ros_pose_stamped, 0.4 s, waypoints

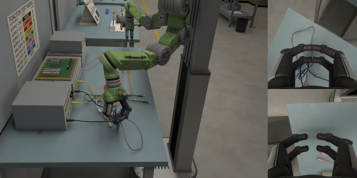R 250 -544 94, 0 0 -100, -1 100 0, 20, tips 18 -18 131, 18 18 130, -18 18 130, -18 -18 130. L 338 539 120, -14 26 -96, 88 47 0, 0, tips 18 4 131, 18 -5 131, -18 -4 129, -18 4 128. Base. Camera 354 1445 781, -7 -87 -49, -100 5 5
right_pose: {position: {x: 0.2501, y: -0.5441, z: 0.0942}, orientation: {x: 0.004, y: -1.000, z: 0.000, w: 0.002}}
right_gripper: {position: 0.0199}
right_thumb: {thumb_x: 0.0184, thumb_y: -0.0180, thumb_z: 0.1307}
right_index: {index_x: 0.0184, index_y: 0.0179, index_z: 0.1302}
right_middle: {middle_x: -0.0184, middle_y: 0.0179, middle_z: 0.1302}
right_ring: {ring_x: -0.0184, ring_y: -0.0179, ring_z: 0.1303}
left_pose: {position: {x: 0.3375, y: 0.5393, z: 0.1196}, orientation: {x: -0.508, y: -0.848, z: -0.074, w: 0.129}}
left_gripper: {position: 0.0000}
left_thumb: {thumb_x: 0.0184, thumb_y: 0.0042, thumb_z: 0.1307}
left_index: {index_x: 0.0184, index_y: -0.0048, index_z: 0.1308}
left_middle: {middle_x: -0.0184, middle_y: -0.0044, middle_z: 0.1286}
left_ring: {ring_x: -0.0184, ring_y: 0.0044, ring_z: 0.1285}
base: {forward: 0.0000, left: 0.0000, turn_left: 0.000}

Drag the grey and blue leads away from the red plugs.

right_gripper: {position: 0.0205}
right_thumb: {thumb_x: 0.0184, thumb_y: -0.0179, thumb_z: 0.1307}
right_index: {index_x: 0.0184, index_y: 0.0181, index_z: 0.1298}
right_middle: {middle_x: -0.0184, middle_y: 0.0181, middle_z: 0.1298}
right_ring: {ring_x: -0.0184, ring_y: -0.0182, ring_z: 0.1298}
left_pose: {position: {x: 0.3376, y: 0.5415, z: 0.1377}, orientation: {x: -0.508, y: -0.849, z: -0.073, w: 0.129}}
left_gripper: {position: 0.0003}
left_thumb: {thumb_x: 0.0184, thumb_y: -0.0167, thumb_z: 0.1125}
left_index: {index_x: 0.0184, index_y: 0.0266, index_z: 0.1018}
left_middle: {middle_x: -0.0184, middle_y: 0.0240, middle_z: 0.1043}
left_ring: {ring_x: -0.0184, ring_y: -0.0237, ring_z: 0.1040}
base: {forward: -0.0001, left: 0.0002, turn_left: 0.000}
